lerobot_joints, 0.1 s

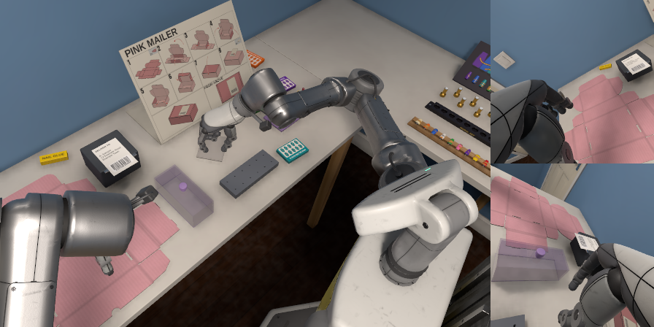R joints 55 65 -38 134 70 -73 35, 569 -166 123, 5 4 -100, 75 66 6, 19, tips 15 26 134, 17 76 135, 7 47 80, -11 43 72. L joints 98 88 -55 109 -86 91 -134, 509 282 334, 0 0 -100, -100 0 0, 104, tips 9 10 133, 25 -112 135, 6 -113 135, -11 -113 131. Torso joints 518. Camera 142 417 977, 30 -54 -78, -82 -56 7
{"right_j1.pos": 54.5, "right_j2.pos": 65.1, "right_j3.pos": -38.1, "right_j4.pos": 133.5, "right_j5.pos": 69.7, "right_j6.pos": -72.7, "right_j7.pos": 35.3, "right_grip.pos": 19, "right_thumb_x.pos": 14.5, "right_thumb_y.pos": 26.1, "right_thumb_z.pos": 134.5, "right_index_x.pos": 16.6, "right_index_y.pos": 75.6, "right_index_z.pos": 135.4, "right_middle_x.pos": 6.9, "right_middle_y.pos": 47.3, "right_middle_z.pos": 80.1, "right_ring_x.pos": -10.9, "right_ring_y.pos": 43.4, "right_ring_z.pos": 71.5, "left_j1.pos": 97.9, "left_j2.pos": 88.1, "left_j3.pos": -55.1, "left_j4.pos": 109.0, "left_j5.pos": -86.1, "left_j6.pos": 90.9, "left_j7.pos": -134.0, "left_grip.pos": 100, "left_thumb_x.pos": 8.8, "left_thumb_y.pos": 9.9, "left_thumb_z.pos": 133.1, "left_index_x.pos": 24.9, "left_index_y.pos": -112.5, "left_index_z.pos": 134.8, "left_middle_x.pos": 6.5, "left_middle_y.pos": -112.6, "left_middle_z.pos": 135.3, "left_ring_x.pos": -11.4, "left_ring_y.pos": -113.2, "left_ring_z.pos": 131.3, "t1.pos": 518.4}

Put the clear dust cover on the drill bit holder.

{"right_j1.pos": 58.6, "right_j2.pos": 56.8, "right_j3.pos": -42.8, "right_j4.pos": 131.8, "right_j5.pos": 65.0, "right_j6.pos": -75.2, "right_j7.pos": 38.7, "right_grip.pos": 19, "right_thumb_x.pos": 14.9, "right_thumb_y.pos": 25.8, "right_thumb_z.pos": 134.5, "right_index_x.pos": 16.7, "right_index_y.pos": 76.1, "right_index_z.pos": 135.4, "right_middle_x.pos": 6.9, "right_middle_y.pos": 47.7, "right_middle_z.pos": 79.4, "right_ring_x.pos": -10.9, "right_ring_y.pos": 43.4, "right_ring_z.pos": 71.6, "left_j1.pos": 97.9, "left_j2.pos": 88.2, "left_j3.pos": -55.0, "left_j4.pos": 109.0, "left_j5.pos": -86.0, "left_j6.pos": 90.8, "left_j7.pos": -134.0, "left_grip.pos": 100, "left_thumb_x.pos": 8.8, "left_thumb_y.pos": 9.9, "left_thumb_z.pos": 133.1, "left_index_x.pos": 24.9, "left_index_y.pos": -112.5, "left_index_z.pos": 134.8, "left_middle_x.pos": 6.5, "left_middle_y.pos": -112.6, "left_middle_z.pos": 135.3, "left_ring_x.pos": -11.4, "left_ring_y.pos": -113.2, "left_ring_z.pos": 131.3, "t1.pos": 518.5}
